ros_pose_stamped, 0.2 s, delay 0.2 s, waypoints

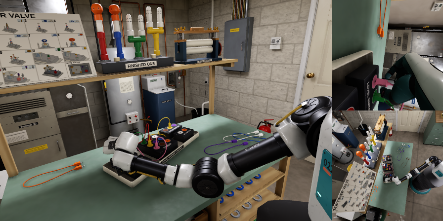R 702 -395 86, 10 -75 -65, 99 8 7, 10, tips 13 29 124, 15 65 125, 7 43 68, -10 42 61, -22 40 55. Base. Camera 284 299 547, 23 -92 -32, -97 -22 -6
pose: {position: {x: 0.7018, y: -0.3952, z: 0.0861}, orientation: {x: 0.629, y: 0.656, z: -0.259, w: 0.327}}
gripper: {position: 0.0100}
thumb: {thumb_x: 0.0135, thumb_y: 0.0294, thumb_z: 0.1239}
index: {index_x: 0.0151, index_y: 0.0654, index_z: 0.1251}
middle: {middle_x: 0.0069, middle_y: 0.0434, middle_z: 0.0682}
ring: {ring_x: -0.0098, ring_y: 0.0419, ring_z: 0.0609}
little: {little_x: -0.0219, little_y: 0.0398, little_z: 0.0550}
base: {forward: 0.0000, left: 0.0000, turn_left: 0.000}

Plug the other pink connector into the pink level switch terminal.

pose: {position: {x: 0.7028, y: -0.3982, z: 0.0955}, orientation: {x: 0.628, y: 0.657, z: -0.261, w: 0.325}}
gripper: {position: 0.0093}
thumb: {thumb_x: 0.0143, thumb_y: 0.0293, thumb_z: 0.1238}
index: {index_x: 0.0152, index_y: 0.0646, index_z: 0.1250}
middle: {middle_x: 0.0059, middle_y: 0.0419, middle_z: 0.0713}
ring: {ring_x: -0.0099, ring_y: 0.0395, ring_z: 0.0638}
little: {little_x: -0.0207, little_y: 0.0391, little_z: 0.0583}
base: {forward: 0.0000, left: 0.0005, turn_left: 0.000}
